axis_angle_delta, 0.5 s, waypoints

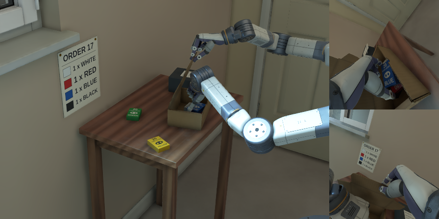R 669 -107 249, 48 30 -82, 87 -7 48, 0, tips 16 40 124, 17 52 126, 6 45 62, -10 43 55, -22 41 51. L 657 -64 56, 41 -7 -91, 18 98 0, 63, tips 16 6 124, 15 -100 125, 6 -44 75, -10 -41 66, -21 -40 60. Base. Camera 415 1551 927, 19 -86 -48, -97 -23 2

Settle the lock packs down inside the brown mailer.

right position: 0.0 0.0 0.0; gripper: 0.0; thumb: 0.3 2.1 -0.9; index: 0.5 -2.3 -1.1; middle: 0.0 0.0 0.0; ring: 0.0 -0.1 0.0; little: 0.1 0.0 0.0
left position: -1.6 0.3 -0.1; rotation: 0.17 0.91 -0.38 3.5; gripper: 6.3; thumb: 0.0 0.0 0.0; index: 0.0 0.0 0.0; middle: 0.0 0.0 0.0; ring: 0.0 0.1 0.0; little: 0.0 0.0 0.0
